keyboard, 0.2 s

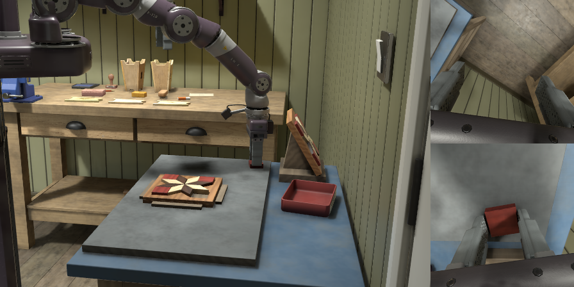R 123 446 1441, 0 100 0, -5 0 100, 41. L -166 145 1721, 0 100 0, -32 0 95, 94. Base. Camera 488, 0 27 96, 100 -1 0

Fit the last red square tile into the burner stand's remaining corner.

R> x8
